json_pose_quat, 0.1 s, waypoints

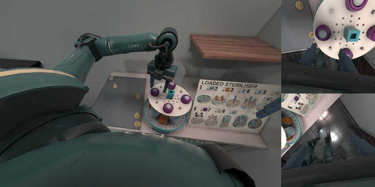R 404 -213 357, 0 0 -100, 0 -100 0, 110. L 402 168 276, -2 -1 -100, 11 -99 1, 56. Base. Head 36 49. Camera 92 47 596, 53 39 -75, 59 -80 0
{"right": {"position": [0.404, -0.213, 0.357], "rotation": [0.001, -1.000, 0.000, 0.000], "gripper": 0.110}, "left": {"position": [0.402, 0.168, 0.276], "rotation": [0.006, 0.998, 0.055, -0.010], "gripper": 0.056}, "base": [0.000, 0.000, 0.000], "head": [0.636, 0.850]}

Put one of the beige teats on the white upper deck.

{"left": {"position": [0.412, 0.195, 0.271], "rotation": [0.004, 0.999, 0.043, -0.010]}, "base": [0.000, 0.000, -0.001], "head": [0.629, 0.846]}
